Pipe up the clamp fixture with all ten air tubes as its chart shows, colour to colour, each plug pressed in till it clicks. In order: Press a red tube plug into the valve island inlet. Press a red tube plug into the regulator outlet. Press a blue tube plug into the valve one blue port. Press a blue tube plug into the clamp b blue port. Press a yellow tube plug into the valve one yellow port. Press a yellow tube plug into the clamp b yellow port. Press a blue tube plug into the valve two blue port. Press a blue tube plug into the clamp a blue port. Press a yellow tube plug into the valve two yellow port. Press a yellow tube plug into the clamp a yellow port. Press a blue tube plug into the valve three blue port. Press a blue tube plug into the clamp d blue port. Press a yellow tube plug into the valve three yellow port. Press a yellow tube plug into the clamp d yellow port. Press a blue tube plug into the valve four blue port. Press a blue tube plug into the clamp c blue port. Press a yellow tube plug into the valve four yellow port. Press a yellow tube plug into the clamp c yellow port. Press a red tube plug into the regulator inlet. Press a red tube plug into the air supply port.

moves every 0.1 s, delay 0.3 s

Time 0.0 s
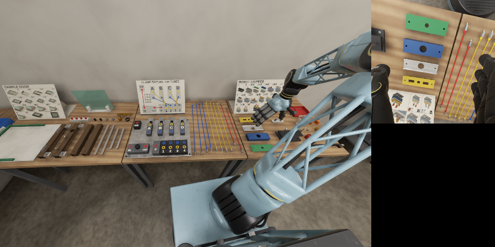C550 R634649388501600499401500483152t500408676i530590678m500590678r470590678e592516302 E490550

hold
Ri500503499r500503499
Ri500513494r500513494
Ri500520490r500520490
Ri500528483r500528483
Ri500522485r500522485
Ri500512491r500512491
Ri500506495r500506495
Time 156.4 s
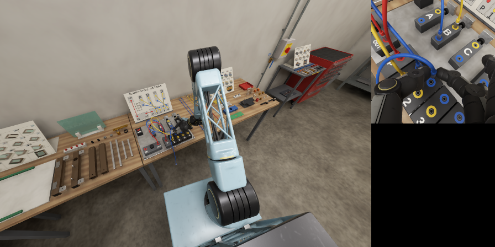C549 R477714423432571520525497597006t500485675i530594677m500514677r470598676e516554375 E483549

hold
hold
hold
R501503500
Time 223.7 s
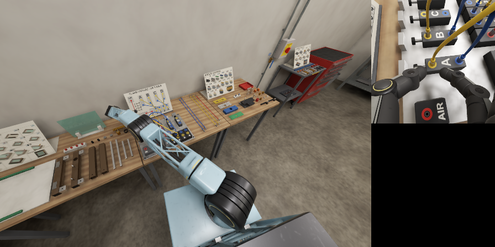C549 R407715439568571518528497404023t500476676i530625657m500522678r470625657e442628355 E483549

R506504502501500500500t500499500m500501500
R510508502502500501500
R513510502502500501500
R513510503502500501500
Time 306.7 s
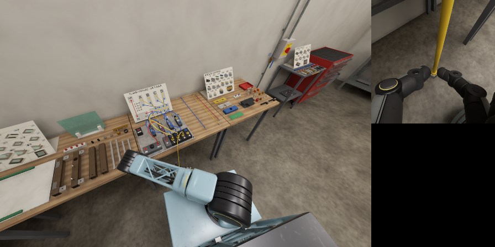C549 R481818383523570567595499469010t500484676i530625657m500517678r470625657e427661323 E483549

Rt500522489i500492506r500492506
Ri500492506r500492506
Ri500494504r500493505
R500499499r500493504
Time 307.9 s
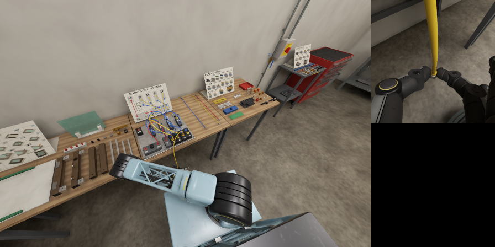C549 R477807374518567572597499477006t500486675i530604672m500515677r470601674e422654313 E483549

R487443488500508500500i500498501r500499500
R489448495498512500500r500498500e500433491
R491452499497515500500e505435497
R490453501497516501500i500498501r500497501e511435508
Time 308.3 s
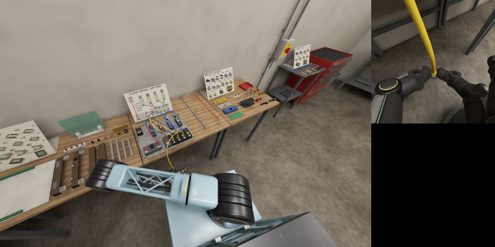C549 R470782360515562577598500481006t500486675i530602673m500515677r470598675e415632298 E483549

R491452504497516501500
R492452505496516502500
R492452505496517502500
R493452507496518502500
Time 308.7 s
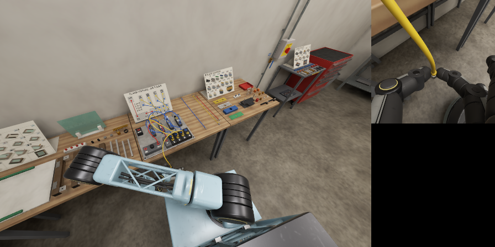C549 R467763358526565571594500465006t500486675i530601674m500515677r470596675e417604298 E483549

R495451508496518502500
R497449509496519503500
R500447511496521503500
R505445515496523504500
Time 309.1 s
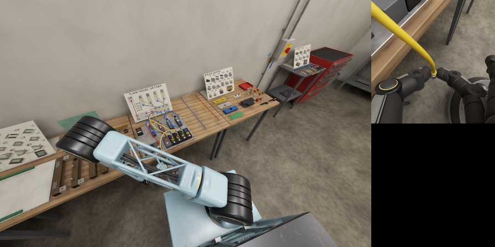C549 R463740360541570558582500442006t500486675i530600675m500515677r470595676e428577307 E483549

R510443518496524505500
R515440520496526505500
R519438523496528505500
R523436526497530506500
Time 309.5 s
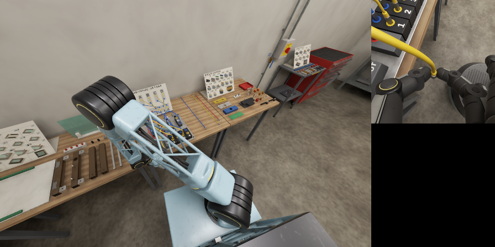C549 R464719363551575541562501421006t500486675i530599675m500515677r470595676e448553321 E483549

R526432530498533507500
R525430533498535508500
R520434539499537508500
R514442545500538508500
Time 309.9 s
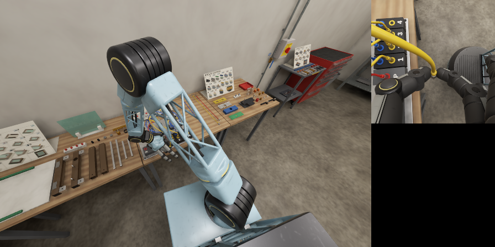C549 R472693372556581516527501404006t500486675i530599675m500515677r470595676e475534329 E483549

R505451552501539508500e524497513
R500459557503540507500
R496467559504540506500
R495474558503540505500
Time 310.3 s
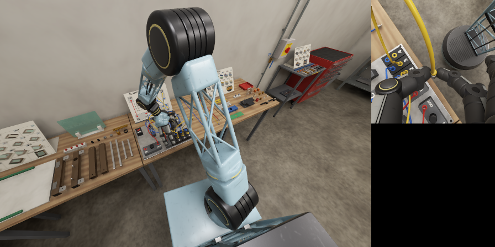C549 R479666386546588489476501403006t500486675i530599675m500515677r470595676e497523331 E483549

R495484555502540503500
R496493552500541500500
R496502549498541499500
R495508546496541499500
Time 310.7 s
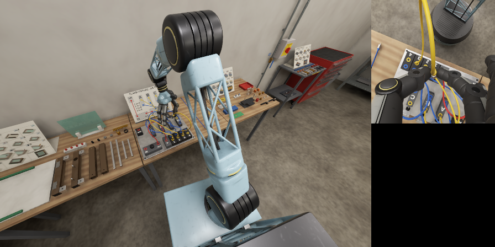C549 R478651409526592472427500432006t500486675i530599675m500515677r470595676e502526340 E483549

R497510545495541500500
R497511544495540501500e504534535
R498512544495540501500
R498516543495540502500
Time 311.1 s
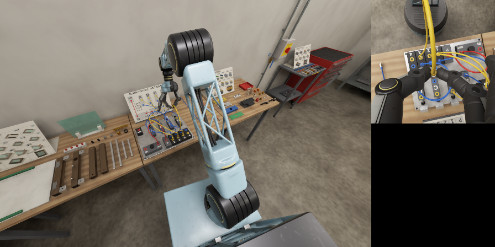C549 R476651429507591460401501484006t500486675i530599675m500515677r470595676e502539356 E483549

R500525542494539504500
R503534541493538506500
R504545541492537508500
R505553540492536510500
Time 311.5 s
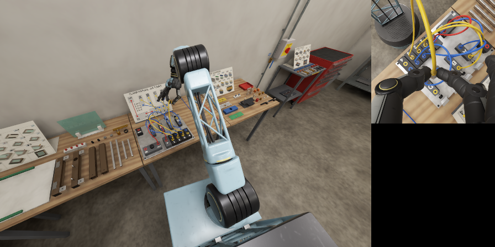C549 R473656447482588457409501541006t500486675i530599675m500515677r470595676e504553370 E483549

R507557536493533511500e526540527
R508556530495529511500
R506553522497523509500
R505549514499516506500
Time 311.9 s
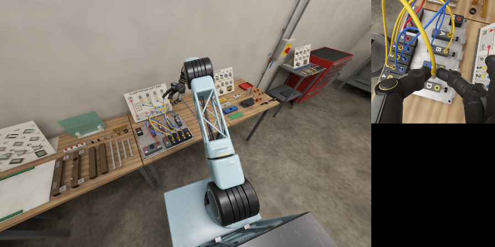C549 R473673463453580464441502581006t500486675i530599675m500515677r470595676e514569383 E483549

R504545505500509503500
R504541500
R503535497501502501500e501518506
R503528497
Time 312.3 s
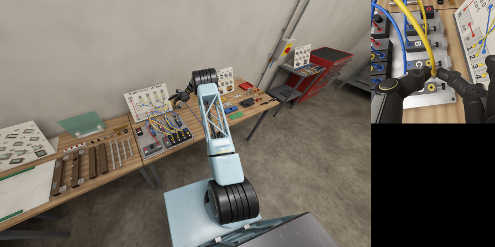C549 R475692473435572476468502595006t500486675i530599675m500515677r470595676e522583391 E483549

R501520497
R501512499
hold
hold
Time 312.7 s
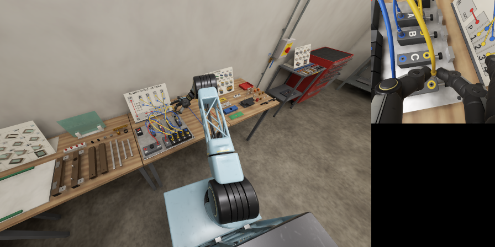C549 R476709473432571480473501596006t500486675i530599675m500515677r470595676e523591394 E483549

hold
R501503500
R503507500499500500500
R505512501
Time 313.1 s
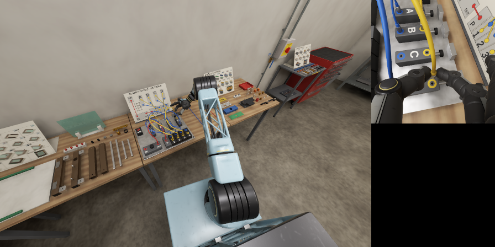C549 R477713472432571481473501596006t500486675i530599675m500515677r470595676e523593395 E483549

R506515502499500501500
R505515501
R504513501
R501510501
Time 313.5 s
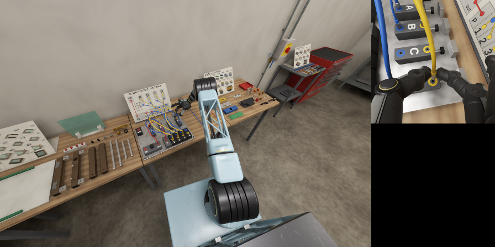C549 R478716473432571480473502596006t500486675i530599675m500515677r470595676e524596395 E483549

R500510500
R500510499
R500510500
R500510500
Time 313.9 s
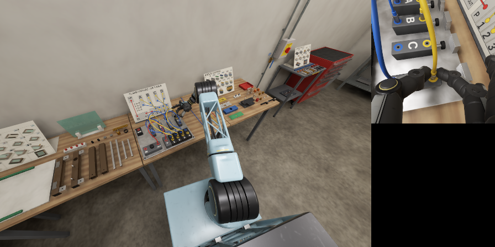C549 R479722473432570479473502596006t500486675i530599675m500515677r470595676e525601397 E483549

R500509500
R500507500
hold
hold
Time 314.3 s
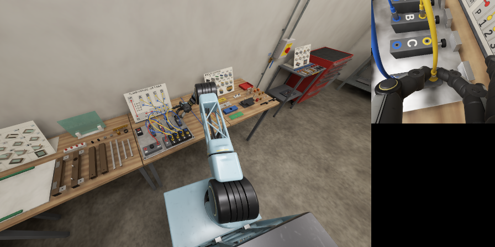C549 R479724473431570479473502596006t500486675i530599675m500515677r470595676e526603398 E483549

R499505500t500511495m500482492
R499502500t500501500m500499500
Rt500499500m500501500
hold
Rt500500499
Rt500499500m500500499
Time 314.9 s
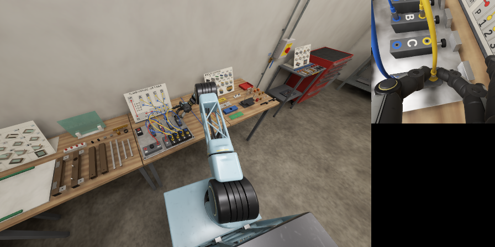C549 R479724473431570480473502596007t500485675i530599675m500515677r470595676e526603397 E483549

Rt500496500m500504500
hold
Rt500497499
Rt500497500i500510494m500501500r500512494
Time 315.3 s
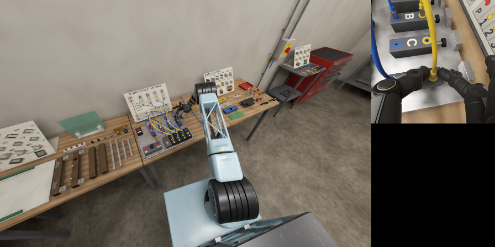C549 R479724473432570479473502596012t500482675i530599675m500517677r470595676e526603397 E483549

R502498500t500497500i500515491r500517491
R504497501i500519487m500501501r500517490
R507493503r500516489
R510489505500500499500r500513490
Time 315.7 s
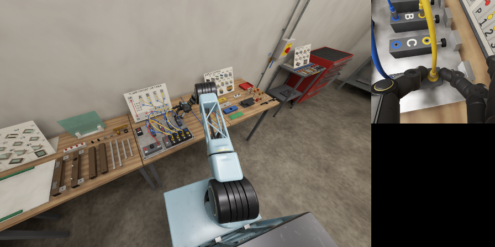C549 R479724473432570480473502596019t500479675i530604672m500520677r470600674e526603397 E483549

R515482510i500505496r500510492
R520477514501500498500i500504497r500506495e503493499
R525473518502501497500i500505496r500504497
R528470521502503497500t500500501i500506494m500499500
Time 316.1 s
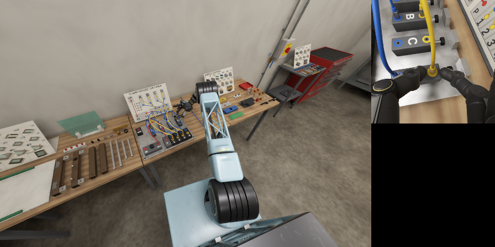C549 R482721474432571480473502596021t500477675i530616664m500522678r470619661e527602397 E483549

R533469523502507495500t500501500i500504496m500496499r500500501
R538472524502512493500t500500501i500504496m500498500r500500501
R539475524502518490500t500501499i500504496m500498499
R540479523501523488500t500505499i500503497m500493498r500498501
